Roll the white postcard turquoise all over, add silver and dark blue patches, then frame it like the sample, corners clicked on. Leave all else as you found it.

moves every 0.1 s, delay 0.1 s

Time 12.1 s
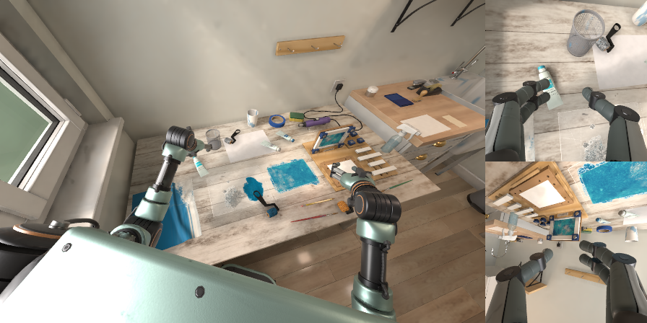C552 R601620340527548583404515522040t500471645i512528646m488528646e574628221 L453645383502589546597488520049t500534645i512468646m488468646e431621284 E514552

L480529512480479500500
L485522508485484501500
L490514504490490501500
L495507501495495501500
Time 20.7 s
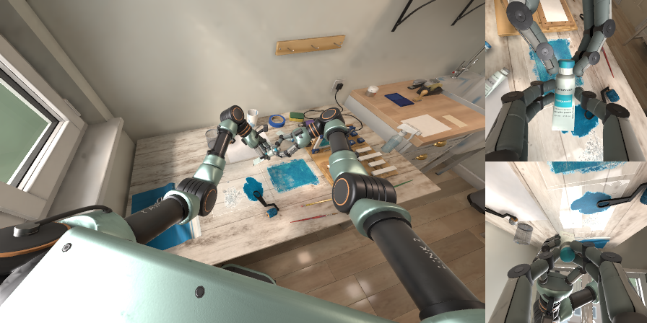C552 R542629371424565497514511402013t500484646i512514648m488515647e573584294 L532636370564575484492486401025t500519644i512478646m488477646e470605304 E514552

R499498497507495500500t500526485i500479489m500477489
R499499497509493500500t500521489i500483492m500482492 L499499498
R500498498511490500500t500523488i500481492m500480491
R500498498514488501500t500525487i500479491m500478490
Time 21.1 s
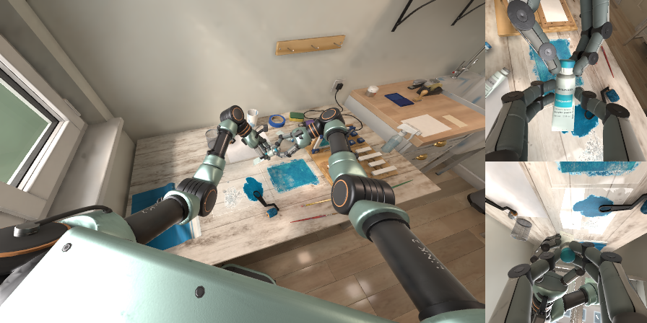C552 R541629371424565497522521405010t500486645i512512646m488514647e572585294 L532635370564575484492486401024t500519645i512479645m488477646e470606304 E514552

R500498498516487501500t500528484i500477489m500476488
R500498498518485501500t500529483i500475487m500476488
R500497498521483501500
R500497497526479501500m500477489
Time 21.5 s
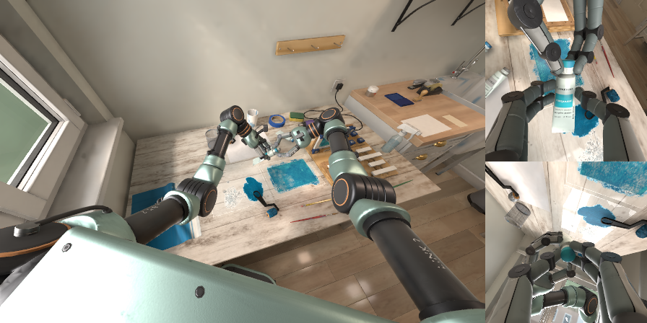C552 R541629371424565497543547423009t500487645i512513647m488512646e573585294 L532635370564575485493486401024t500520645i512479645m488477645e470606304 E514552

R500498497529476501500
R500498497534471501500
R500498498538468502500
R500498498540467502500
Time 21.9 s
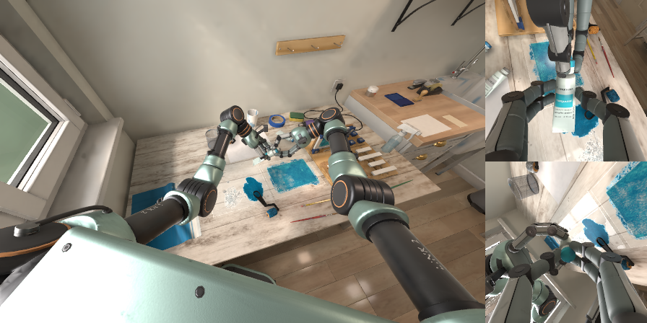C552 R541629370424565497564574478009t500487645i512513646m488512646e572585294 L532636370564575484493486401024t500520645i512479645m488477645e470606304 E514552

R500497497539468502500
R500498497539467502500
R501498498539466502500
R501498498540466502500
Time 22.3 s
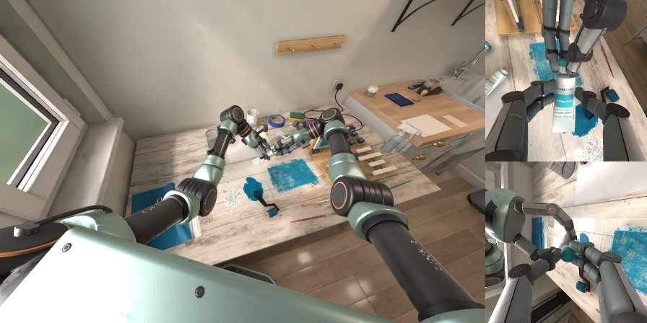C552 R541629370424565497558570542009t500487645i512513646m488512646e572586293 L532635370564575484492486401024t500520645i512479645m488477645e470606304 E514552

R501498498540467502500
R501498498540467502500
R501498498539468501500
R501499498539467501500
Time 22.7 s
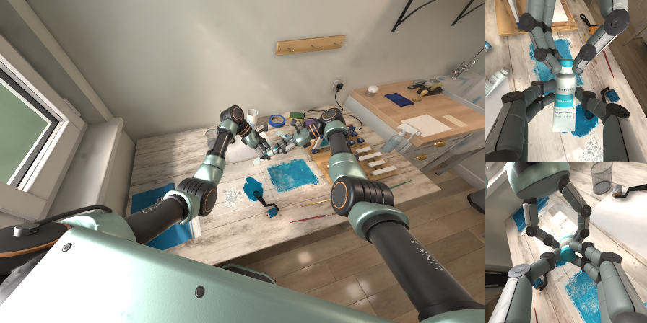C552 R542629370424565497520529594009t500487645i512512646m488512646e572586293 L532635370564575484493486401024t500520645i512479645m488477645e470605304 E514552

R501499498539467502500
R501499498540467502500
R501499498539467502500
R501498499539467501500
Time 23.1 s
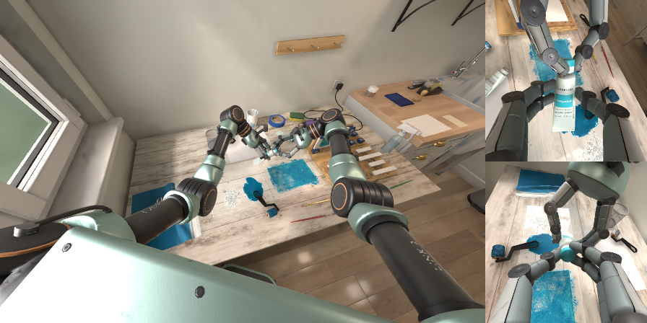C552 R542629370424565497473472592009t500487645i512513646m488512646e573587293 L532635370564575484493485401024t500520645i512479645m488477645e470605304 E514552

R501498499539467501500
R500498499539467502500
R500498499540466502500
R501498499539467501500
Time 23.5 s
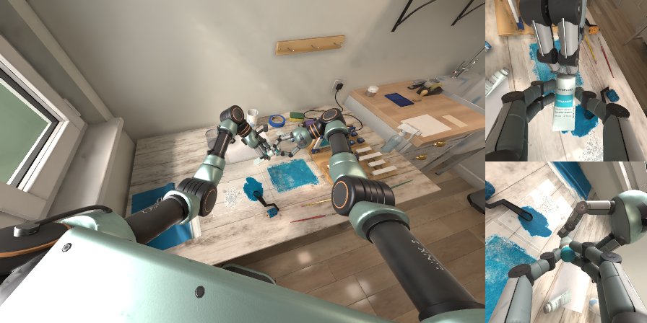C552 R542629370424564497438428530009t500487645i512513646m488512646e573586293 L532635370565575484492486401024t500520645i512479645m488477645e470606304 E514552

R501498499539467501500
R500498499539468502500
R500498499539467502500
R500498498539467501500
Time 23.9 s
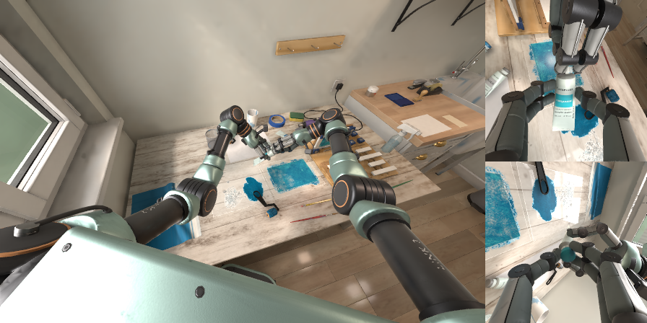C552 R542629371424564497441428464009t500487645i512513646m488512646e573585293 L532635370565575484492486401024t500520645i512479645m488477645e470606304 E514552

R500497498538468501500
R500498498532473501500
R500498498524480501500
R500498498513489501500
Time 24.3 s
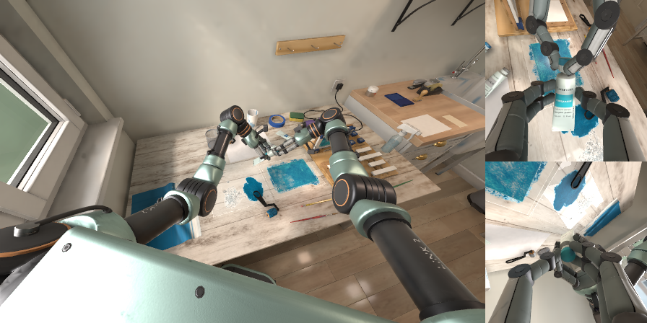C552 R542629371424565497469459414009t500487645i512513646m488512646e573585294 L532635370565575484492486401024t500520645i512479645m488477645e470606304 E514552

R500498498504497500500
hold
Lm500522493
Rt500522489i500481492m500482492 Lt500473487i500521492m500520493
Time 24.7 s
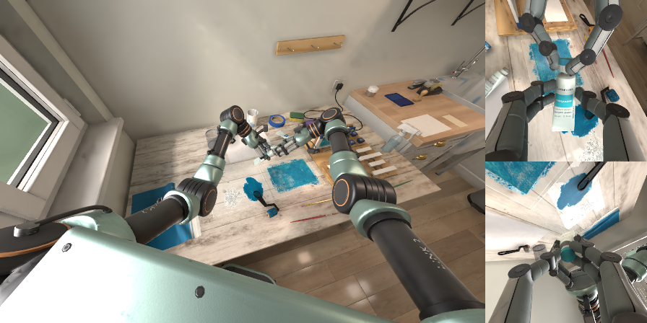C552 R542629371424565497474465410009t500487645i512513646m488512646e573585294 L532635370565575484492486401024t500520645i512479645m488477645e470606304 E514552

Rt500508497i500493498m500494498 Lt500478490i500517494m500516495
Rt500499500i500501500m500501500 Lt500481492i500515495m500514496
R500498498499501500500t500498500i500502500m500502500 Lt500484494i500513496m500512497
R500498498497502500500t500497499i500503499m500503499 Lt500485495i500512497m500511498
R500499498490509499500t500497499i500503499m500504499 Lt500486495i500511497m500510498
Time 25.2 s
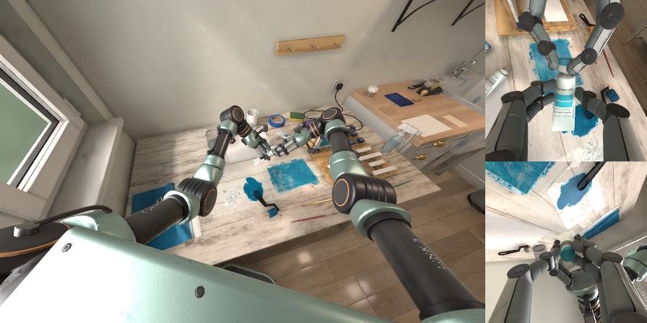C552 R542629371424565497474465410013t500484645i512515647m488514647e573584294 L532636370564575484492486401025t500520645i512479646m488477646e470606304 E514552

R500499497480518499500t500492500i500508499m500509499 Lt500487496i500511497
R500499497470526499500i500508500m500510500 Li500511497m500510498
R500499497463531499500t500495501i500506500m500506500 Lt500488496i500510497
R500499497459534498500i500502500m500502500 Lm500509497
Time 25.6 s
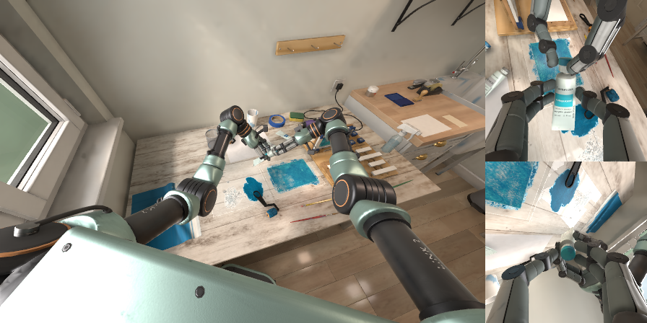C552 R542629371424565497450438440029t500477645i512523646m488523646e573585294 L532636370564575484492486401027t500521646i512478646m488476647e470606304 E514552

R499499496459535498500m500499500
R499498496459535498500i500499500
R499499496459534498500 Lt500488496
R499498497460534498500 Li500509497m500508498
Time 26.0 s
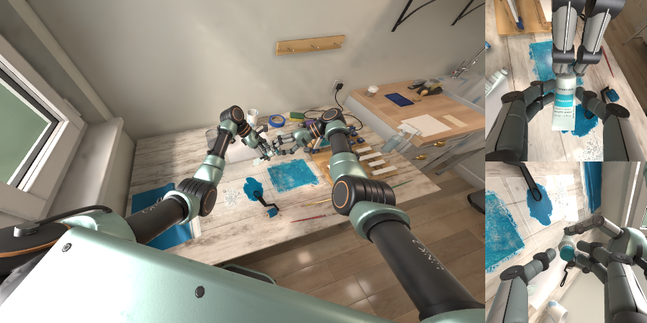C552 R542629370424565497435424506031t500476645i512524646m488523646e573586293 L532636370564575484492486401027t500521646i512478646m488476646e470606304 E514552

R499498497460535498500
R499498497459535498500
R499498497458535499500
R499498498459535498500
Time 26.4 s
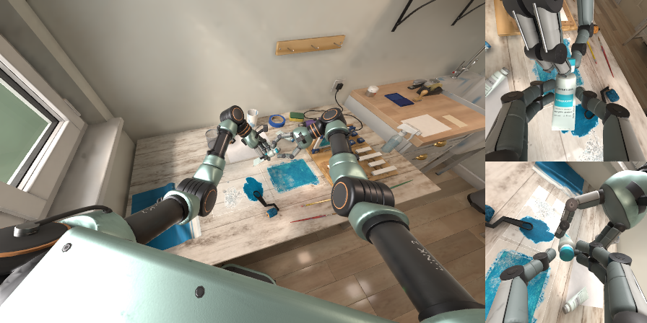C552 R542629370424565497461458582030t500476646i512523646m488523646e573586293 L532636370564575484492486401027t500521646i512478646m488476646e470606304 E514552

R499498498460535498500
R499498498459535498500
R499498498460534498500
R499497498460534498500
